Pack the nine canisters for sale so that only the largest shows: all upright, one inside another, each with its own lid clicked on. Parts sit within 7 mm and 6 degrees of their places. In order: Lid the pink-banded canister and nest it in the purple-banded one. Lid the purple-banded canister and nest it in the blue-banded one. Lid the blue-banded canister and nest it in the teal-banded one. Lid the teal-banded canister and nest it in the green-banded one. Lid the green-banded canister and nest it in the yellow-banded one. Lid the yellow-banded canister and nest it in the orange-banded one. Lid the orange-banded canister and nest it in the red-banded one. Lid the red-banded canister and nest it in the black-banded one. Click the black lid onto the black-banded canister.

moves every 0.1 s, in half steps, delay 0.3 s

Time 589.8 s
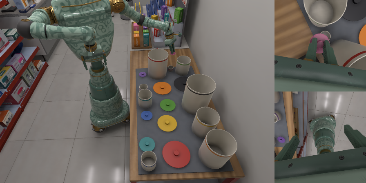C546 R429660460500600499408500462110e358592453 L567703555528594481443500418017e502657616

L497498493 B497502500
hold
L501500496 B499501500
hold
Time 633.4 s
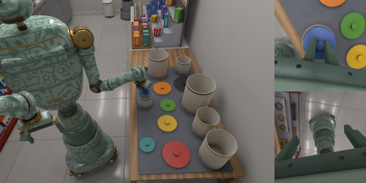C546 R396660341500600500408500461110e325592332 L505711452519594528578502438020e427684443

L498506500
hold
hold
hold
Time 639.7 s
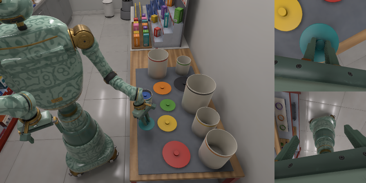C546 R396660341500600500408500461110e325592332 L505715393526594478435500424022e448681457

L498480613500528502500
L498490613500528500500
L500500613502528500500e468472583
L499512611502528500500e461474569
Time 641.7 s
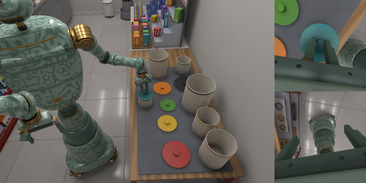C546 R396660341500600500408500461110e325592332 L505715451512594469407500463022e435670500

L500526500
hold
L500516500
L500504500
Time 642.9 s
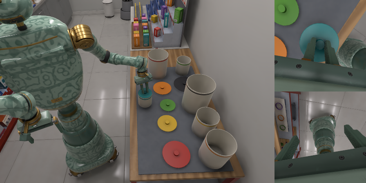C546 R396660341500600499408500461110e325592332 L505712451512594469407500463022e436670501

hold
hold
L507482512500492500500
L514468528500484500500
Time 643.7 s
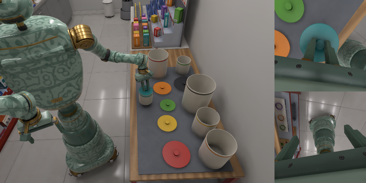C546 R396660341500600500408500461110e325592332 L507708455514595470410500456022e437668503

L510494521500488498500
hold
hold
hold
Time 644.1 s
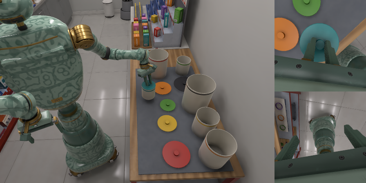C546 R396660341500600500408500461110e325592332 L512705464520594474420500441022e437666506

B501503500
B503511500
B505522500
B508533499
B510541499
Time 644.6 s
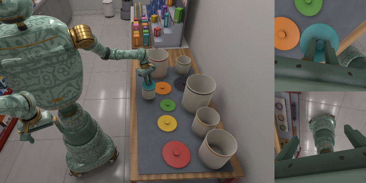C546 R396660341500600500408500461110e325592332 L513705464520594474420500440022e437666505

B511546499
B512548499
B512547499
B510542499
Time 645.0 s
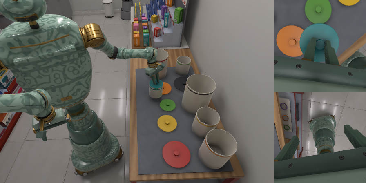C546 R411660344500600500408500461110e338592334 L528705466520594474420500440022e449666507

B508533499
B505522500
B503511500
hold
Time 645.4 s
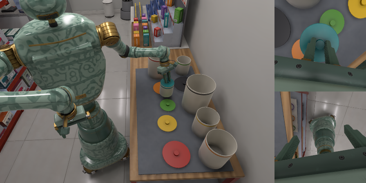C546 R431660347500600499408500461110e357592338 L547705469519594474419500441022e469666510

hold
hold
hold
hold
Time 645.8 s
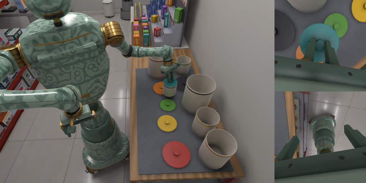C546 R434660347500600499408500461110e363592339 L551705469520594474419500441022e475666511

hold
L510480511500492500500
L523462524500482500500
L538454538500474500500
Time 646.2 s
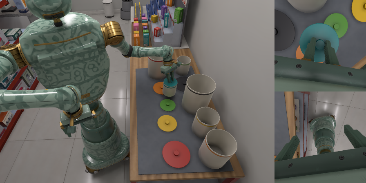C546 R434660347500600499408500461110e363592339 L551705470520594474419500441022e475666511

L546456548500468500500
L549456553500464500500e528480511
L547460554500462498500
L547462556500462498500
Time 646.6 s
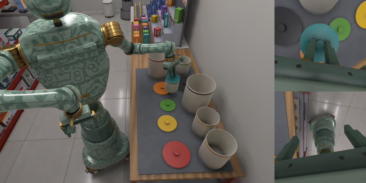C546 R434660347500600500408500461110e363592339 L557698475523594476429500430022e479663514

L544464557500462498500
L541466561500462500500
L539470562500462500500
L539472562500462498500e524484503
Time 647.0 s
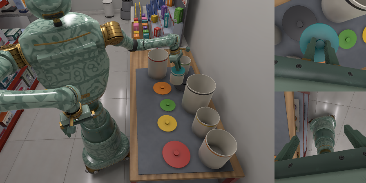C546 R434660347500600500408500461110e363592339 L567690487529594483450500413022e485658516

L536474564502464499500e523488499
L534478565502464500500e522484501
L532480565500462500500
L528484566500462498500
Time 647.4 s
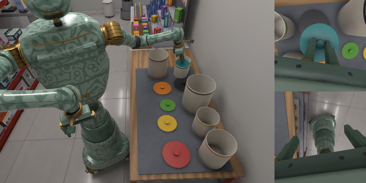C546 R434660347500600500408500461110e363592339 L575684500533594492476500403022e490654518

L525486568500462498500
L523488569500462498500
L523490569500464500500
L518494572502464500500
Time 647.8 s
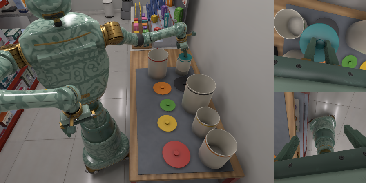C546 R434660347500600499408500461110e363592339 L582681514534594501503500400022e495650518

L516496572502462500500
L515498569502462499500
L511500566500466498500
L508500555500472498500
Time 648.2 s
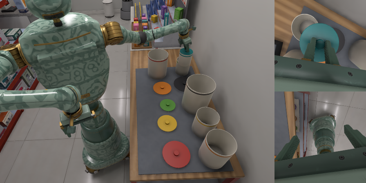C546 R434660347500600500408500461110e363592339 L586680528532594510529500404022e499646518

L503500540502480500500
L501498521502490500500
hold
hold
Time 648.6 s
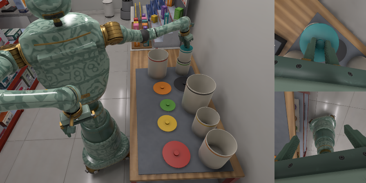C546 R434660347500600499408500461110e363592339 L589680541529594517550500414022e503642518

hold
L499506498
L499514498502500500500
L500524498
L500534500
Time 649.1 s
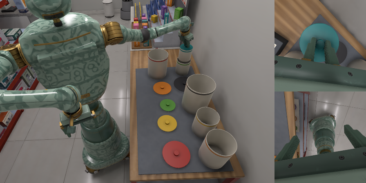C546 R434660347500600499408500461110e363592339 L589680543529594518553501415022e504641518

L498554500
L498568500
L498578500
L498582500
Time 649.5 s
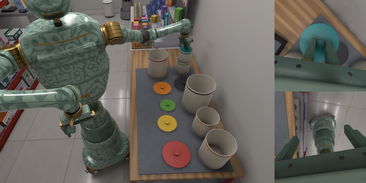C546 R434660347500600499408500461110e363592339 L589685542528594519553502415022e504643517

L498578500
L498566500
L499548498
L498532500
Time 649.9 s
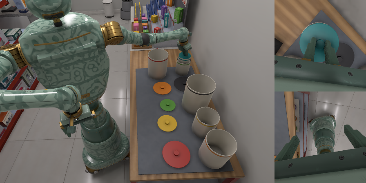C546 R434660347500600499408500461110e363592339 L589702542528594519553502415022e504648514

L500514500
hold
hold
L498496500
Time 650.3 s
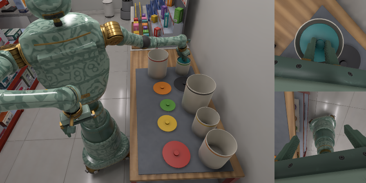C546 R434660347500600499408500461110e363592339 L588713542528594520552502415022e505650511

hold
hold
L500500500
L500502500
L498502500
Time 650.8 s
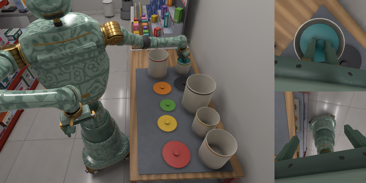C546 R434660347500600499408500461110e363592339 L588714542528594519552502415022e505650510

L498502500500500500510
L498500500500500500506
L500500500
hold
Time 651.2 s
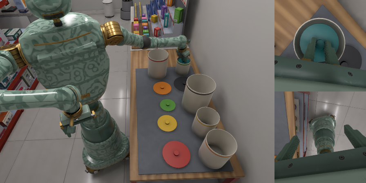C546 R434660347500600499408500461110e363592339 L589715542528594519552502415022e505650510

L500494500
L497468497
L494438488500502500512
L483426467500508500500
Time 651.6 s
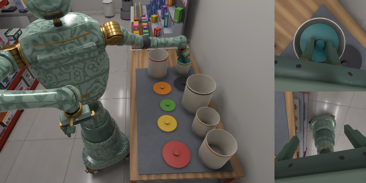C546 R434660347500600500408500461110e363592339 L588715542528594519552502415028e506650510

L472436442500512500500
L461466419500516500500
L457496404498520501500
L454516397498522501500
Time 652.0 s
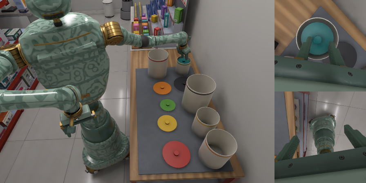C546 R434660347500600499408500461110e363592339 L587704539529594519550502414040e501650514

L454524397500522502500
L452528396500522502500
L454530397498522501500
L454532397498522501500
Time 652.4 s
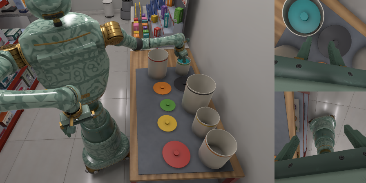C546 R434660347500600500408500461110e363592339 L579701520532594515539501408040e491657514

L454534397498522501500
L454534399498522500500
L454532399498522500500
L454534399500522502500
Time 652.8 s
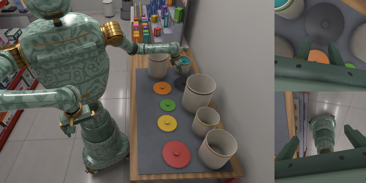C546 R434660347500600499408500461110e363592339 L570707499533594510524502403040e483663512

L456536399500520502500
L457540402500520500500
L457546404498520500500
L458552408498520501500
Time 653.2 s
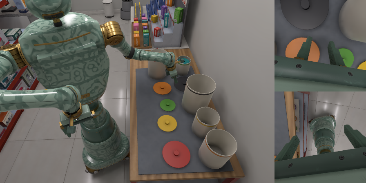C546 R434660347500600499408500461110e363592339 L560714478534594504508501400040e478668507

L462558417500518502500
L469558431500516500500
L477550447498512500500
L486530472
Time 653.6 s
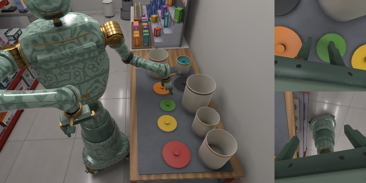C546 R434660347500600499408500461110e363592339 L552724458534594499494501400040e475674500

hold
hold
hold
hold
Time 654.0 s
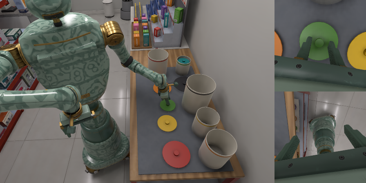C546 R434660347500600499408500461110e363592339 L546734446533594496486501401040e474677495

hold
L500498502
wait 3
L500516500
L500530502
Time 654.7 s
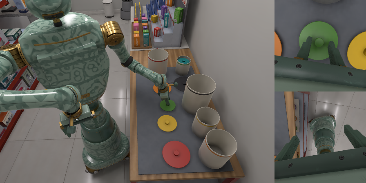C546 R434660347500600500408500461110e363592339 L546734446533594496486500401040e474676495

L500532502
L500522500
L500512500
L500506500
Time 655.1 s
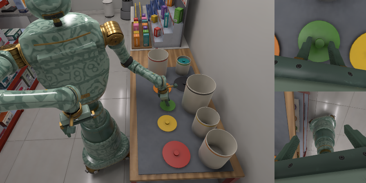C546 R434660347500600500408500461110e363592339 L546738447533594496486501401040e474677495

hold
hold
L500500500500500500460
hold
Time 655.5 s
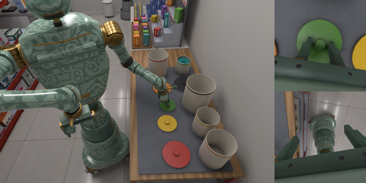C546 R434660347500600500408500461110e363592339 L546741446533594496486501401040e474677494

hold
hold
hold
hold
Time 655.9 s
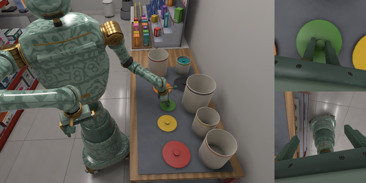C546 R434660347500600500408500461110e363592339 L546741446533594496486501401024e474677494

L503466507
L507434516500498500500
L514416536500494500500
L522416554500492500500
L531422571502490500500
L538434583502486500500
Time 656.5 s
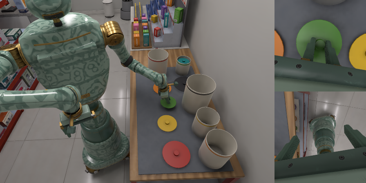C546 R434660347500600500408500461110e363592339 L547732449533594496487500401024e474676496

L541444590500484500500
L540450592500486500500
L542454594500486500500
L543456598502484500500
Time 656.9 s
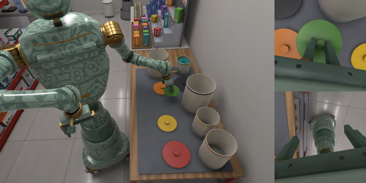C546 R434660347500600500408500461110e363592339 L554717464534594499495501400024e476672503

L543458598502484500500
L543460596500484498500
L543464596500484498500
L542468600502484500500
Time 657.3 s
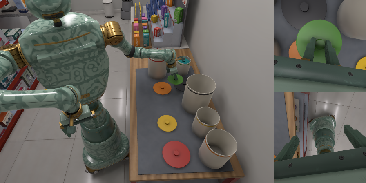C546 R434660347500600500408500461110e363592339 L563708484533594503506501400024e480666510

L544478601502484500500
L546486603500484498500
L546496603500484498500
L544504603502484499500
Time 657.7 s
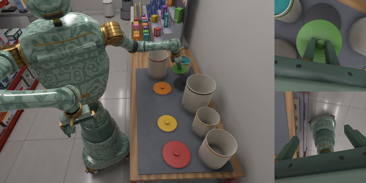C546 R434660347500600500408500461110e363592339 L572700504533594506517501402024e484660515

L544514601502484499500
L543520598502484499500
L538522585502486499500
L528520566502490499500
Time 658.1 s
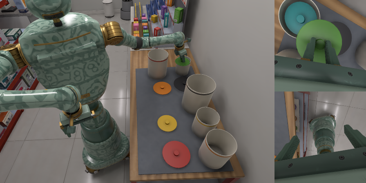C546 R434660347500600499408500461110e363592339 L582700526532594510528500404024e492654516

L514512538502494499500
L505504515
hold
hold
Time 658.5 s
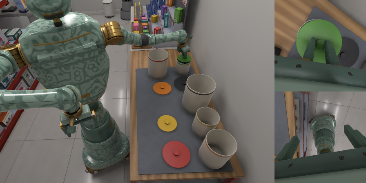C546 R434660347500600499408500461110e363592339 L589705542531594513536500407024e502649514

hold
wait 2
L498500500
hold
hold
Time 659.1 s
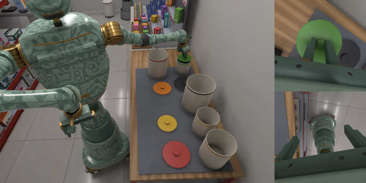C546 R434660347500600499408500461110e363592339 L589705543531594514537501407024e503648514

hold
L500508498
L499516498501500502500
L498518500
L500514500
L500514500
L500514500
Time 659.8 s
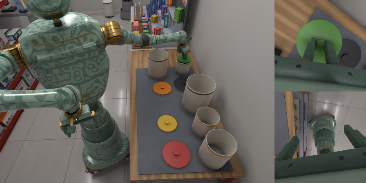C546 R434660347500600499408500461110e363592339 L589707542531594514537502407024e504648513

L498520501
L498526501
hold
hold
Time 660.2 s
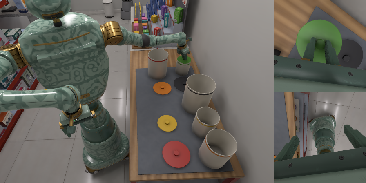C546 R434660347500600500408500461110e363592339 L589709542531594514537502407024e504649512

L500514502
L500502502
L500492500
L500484500
